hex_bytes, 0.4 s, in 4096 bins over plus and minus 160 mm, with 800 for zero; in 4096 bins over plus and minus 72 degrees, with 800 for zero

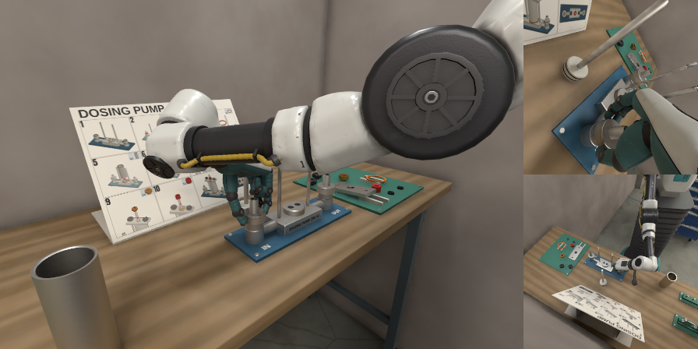R -21 244 474, 20 97 -14, 60 -1 80, 42, tips 15 18 124, 24 75 126, 6 76 126, -10 43 56, -22 42 51. Base. Camera 1133, 0 33 95, 100 1 0

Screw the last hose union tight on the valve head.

7F17EB8026F38053C48117FE7F48018008008007FD7FA8027FD7F38258017F4819800800800
